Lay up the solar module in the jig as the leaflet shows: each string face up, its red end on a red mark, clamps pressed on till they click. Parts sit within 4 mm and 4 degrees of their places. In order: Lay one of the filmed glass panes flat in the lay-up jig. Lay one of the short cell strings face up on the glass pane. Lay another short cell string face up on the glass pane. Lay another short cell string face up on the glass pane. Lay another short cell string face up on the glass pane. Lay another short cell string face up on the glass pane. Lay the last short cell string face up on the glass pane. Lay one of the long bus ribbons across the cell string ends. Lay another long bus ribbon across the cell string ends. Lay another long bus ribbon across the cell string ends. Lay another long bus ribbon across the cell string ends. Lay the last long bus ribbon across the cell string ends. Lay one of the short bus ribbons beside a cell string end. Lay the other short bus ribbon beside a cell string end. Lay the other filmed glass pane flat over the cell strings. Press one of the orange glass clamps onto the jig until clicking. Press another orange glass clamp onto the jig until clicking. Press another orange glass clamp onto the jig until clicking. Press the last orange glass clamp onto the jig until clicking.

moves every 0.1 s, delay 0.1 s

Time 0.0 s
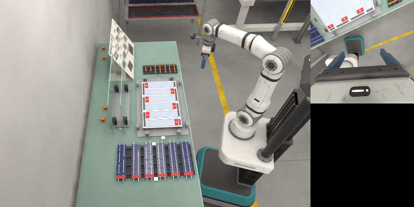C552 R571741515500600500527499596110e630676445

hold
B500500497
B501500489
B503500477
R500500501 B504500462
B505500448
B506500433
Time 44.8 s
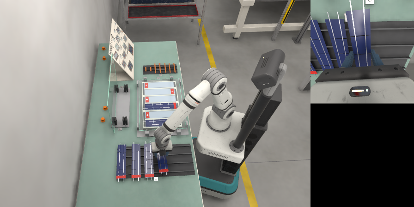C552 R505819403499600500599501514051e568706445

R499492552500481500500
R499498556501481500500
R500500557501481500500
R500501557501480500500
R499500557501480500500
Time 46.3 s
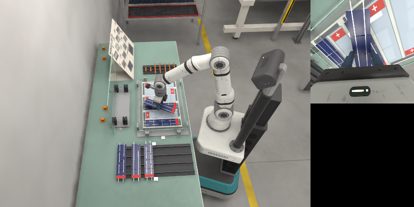C552 R505815493500600499534501594051e577700477

R498500557501481500500
R498501556501481500500
R498501553501483500500
R500501541501487500500
R499500527501491500500
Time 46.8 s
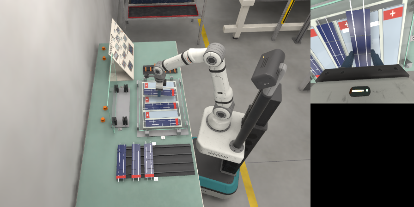C552 R505815521500600499502501600051e572703487

R499500513501495500500
hold
hold
hold
R501504499500500501500
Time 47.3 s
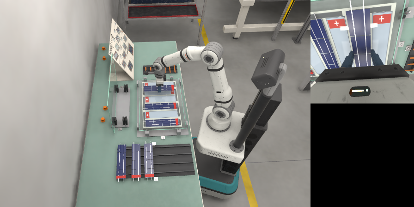C552 R505815526500600500495500600051e571704488

R502508499500501502500
R502512499500501504500
R502514499500500504500
R502512498
R501507499501500501500
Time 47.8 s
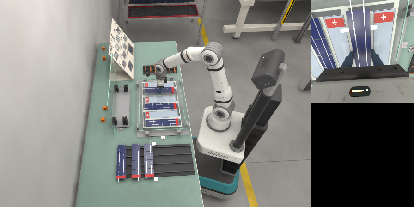C552 R506821526495600500496500600051e570704489

hold
R500500500500500500514
R500500500500500500504
hold
R500500500
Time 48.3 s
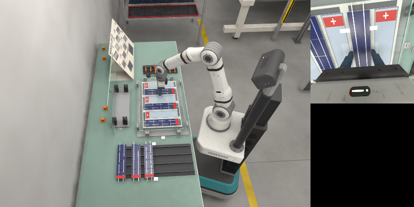C552 R506822525494600500496499600056e570704489

hold
hold
R500495498500499500500
R499489493500497500505
R498483481500493500500
R497482468500488500500
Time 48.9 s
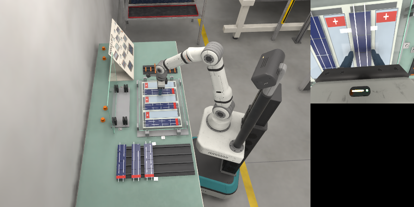C552 R505819523494600500493499600057e573703486

R495487456501484500500
R493493448501482499500
R493498444500481499500
R493500444500481499500
R493500444500481500500
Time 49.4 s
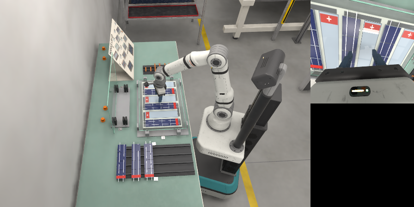C552 R502814498495600500463498593060e576700477

R492500443500481500500
R493500443500480499500
R493500444500480499500
R492500444500481500500
R492500443499481500500
